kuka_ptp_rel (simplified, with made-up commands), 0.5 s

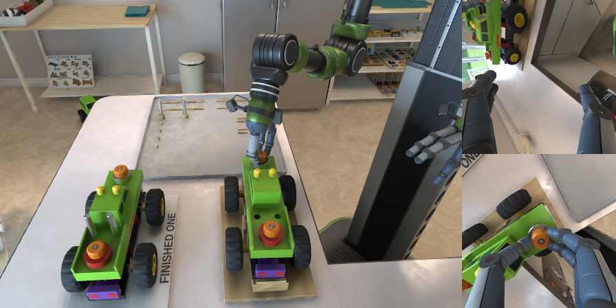R joints -8 6 109 11 -78 163, 535 -140 1083, -4 -1 -100, -90 -43 4, 20, tips 0 -17 144, 12 20 146, -12 19 146. L joints -21 -40 145 0 -100 1, 298 141 1100, 65 -24 -72, -68 25 -69, 126, tips 0 75 145, 12 -74 147, -12 -74 147. Torso joints 831. Base. Camera 965 287 1567, -49 -61 -63, -78 63 0

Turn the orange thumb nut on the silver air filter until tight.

R: PTP_REL {A1 5.30, A2 5.78, A3 -7.45, A4 27.14, A5 -21.40, A6 -49.68}
R: GRIP(26.7)
R: SET_thumb({thumb_x 0.0, thumb_y -5.6, thumb_z 1.2})
R: SET_index({index_x 0.0, index_y 6.0, index_z 1.0})
R: SET_middle({middle_x 0.0, middle_y 5.4, middle_z 0.8})
L: PTP_REL {A1 0.04, A2 0.14, A3 -0.05, A4 0.01, A5 -0.11, A6 -0.04}
